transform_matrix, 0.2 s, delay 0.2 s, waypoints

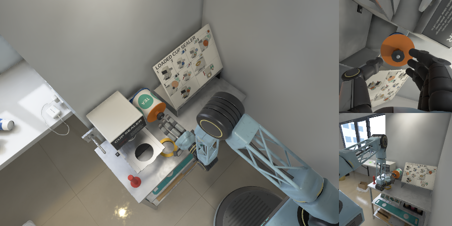R 782 124 181, 100 5 0, -2 36 93, 65, tips 0 -45 175, 30 42 178, 0 43 178, -30 42 178. Base. Camera 358 380 1281, 38 -24 -89, -65 -76 -7
matrix: -0.049 -0.015 0.999 0.782 0.932 0.360 0.051 0.124 -0.360 0.933 -0.003 0.181; gripper: 0.065; thumb: 0.000 -0.045 0.175; index: 0.030 0.042 0.178; middle: 0.000 0.043 0.178; ring: -0.030 0.042 0.178
base: 0.000 0.000 0.000

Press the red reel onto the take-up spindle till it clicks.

matrix: -0.069 0.107 0.992 0.732 0.850 0.526 0.003 0.180 -0.522 0.843 -0.127 0.187
